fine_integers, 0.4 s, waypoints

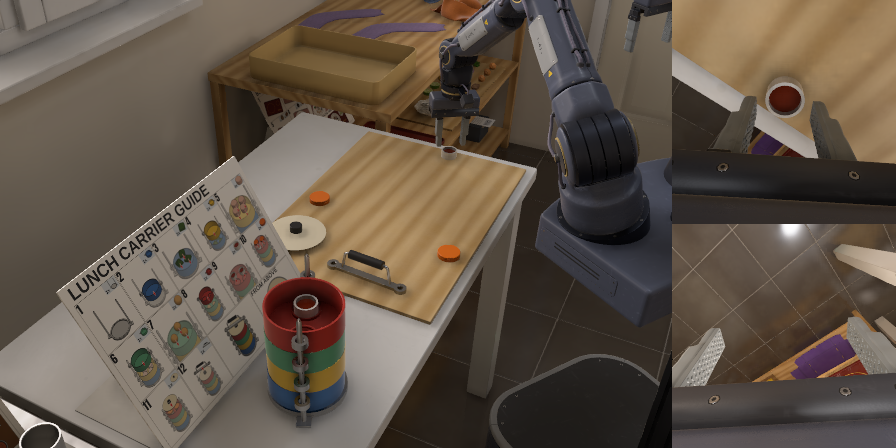R 403 -307 278, 0 0 -100, 0 100 0, 110. L 568 108 55, 0 0 -100, 41 91 0, 48. Base. Camera -680 1099 918, 72 -39 -58, -48 -88 -1
40270,-30689,27818,1,-31395,-23,11000,56787,10782,5470,-6572,-30697,-18,4756,0,0,0

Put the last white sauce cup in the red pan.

40281,-30674,27816,1,-31398,-6,11000,56824,10926,2722,-6453,-30794,14,4756,2,-10,4
